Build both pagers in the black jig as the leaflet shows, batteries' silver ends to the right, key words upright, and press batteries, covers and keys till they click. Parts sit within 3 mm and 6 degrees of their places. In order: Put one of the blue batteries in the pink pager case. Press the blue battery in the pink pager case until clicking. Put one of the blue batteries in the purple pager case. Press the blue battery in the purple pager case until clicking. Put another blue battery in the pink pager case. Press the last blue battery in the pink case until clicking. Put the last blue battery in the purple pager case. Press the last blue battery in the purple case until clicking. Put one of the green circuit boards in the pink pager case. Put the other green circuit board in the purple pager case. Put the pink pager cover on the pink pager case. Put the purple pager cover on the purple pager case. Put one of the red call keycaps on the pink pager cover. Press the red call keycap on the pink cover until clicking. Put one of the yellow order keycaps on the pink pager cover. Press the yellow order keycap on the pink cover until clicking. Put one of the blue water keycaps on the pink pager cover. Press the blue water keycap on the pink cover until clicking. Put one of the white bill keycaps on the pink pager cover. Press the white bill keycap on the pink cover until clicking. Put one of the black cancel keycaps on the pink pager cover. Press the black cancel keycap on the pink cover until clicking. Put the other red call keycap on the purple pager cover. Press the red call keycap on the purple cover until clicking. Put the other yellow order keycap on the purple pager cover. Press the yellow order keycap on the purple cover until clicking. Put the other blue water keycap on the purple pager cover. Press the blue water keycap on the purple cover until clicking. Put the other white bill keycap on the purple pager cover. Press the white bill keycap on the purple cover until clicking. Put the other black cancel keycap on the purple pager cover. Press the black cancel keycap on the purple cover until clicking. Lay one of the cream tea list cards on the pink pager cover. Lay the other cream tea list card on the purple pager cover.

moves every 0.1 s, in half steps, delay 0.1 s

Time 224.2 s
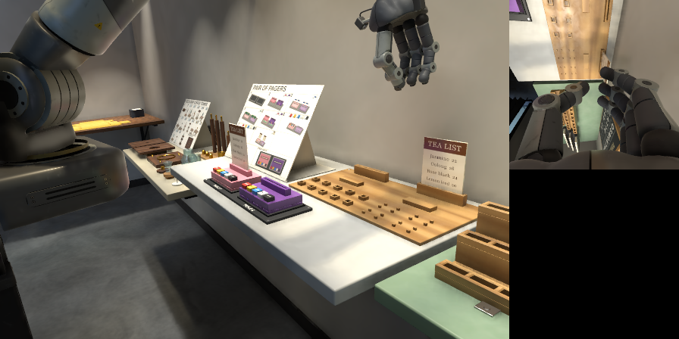C517 R579516441518598493587487549016t500479676i530518678m500518678r470518678e482446394

R570566490499500496500
R559566494499500496500
R542564494499500496500
R526562497499500496500e521540500
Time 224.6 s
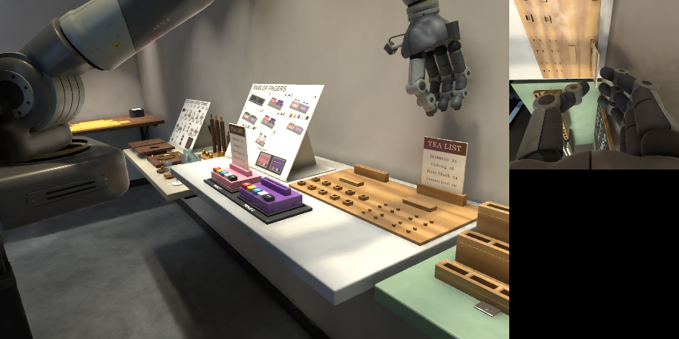C517 R594530438519598492586487549016t500479676i530518678m500518678r470518678e492462401

R513558501e514528490
R504558501
R500558500
R498556501
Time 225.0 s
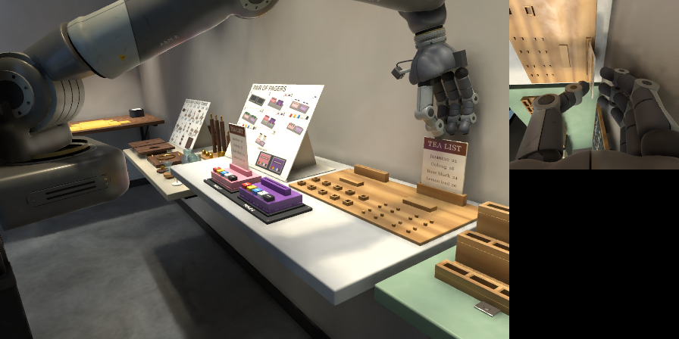C517 R598544438520598491586486549016t500479676i530518678m500518678r470518678e495469400

R498546501
R500536500
R500520500
R500508500
